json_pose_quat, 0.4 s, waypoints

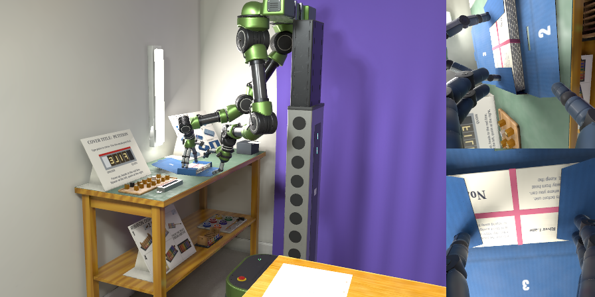R 535 -30 44, -1 0 -100, -6 100 0, 126, tips 0 -76 146, 12 74 147, -12 74 147. L 382 34 65, 77 -23 -59, -56 17 -81, 80, tips 0 49 145, 12 -48 147, -12 -48 147. Base. Camera -692 2249 618, 40 -90 -19, -91 -41 1
{"right": {"position": [0.535, -0.030, 0.044], "rotation": [0.003, 0.028, -1.000, 0.000], "gripper": 0.126, "thumb": [0.000, -0.076, 0.146], "index": [0.012, 0.074, 0.147], "middle": [-0.012, 0.074, 0.147]}, "left": {"position": [0.382, 0.034, 0.065], "rotation": [0.271, -0.530, 0.716, -0.364], "gripper": 0.080, "thumb": [0.000, 0.049, 0.145], "index": [0.012, -0.048, 0.147], "middle": [-0.012, -0.048, 0.147]}, "base": [0.000, 0.000, 0.000]}

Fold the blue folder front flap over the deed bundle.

{"right": {"position": [0.534, -0.031, 0.041], "rotation": [0.003, 0.026, -1.000, 0.002], "thumb": [0.000, -0.075, 0.146], "index": [0.012, 0.073, 0.147], "middle": [-0.012, 0.073, 0.147]}, "left": {"position": [0.381, 0.034, 0.050], "rotation": [0.263, -0.530, 0.722, -0.358]}}
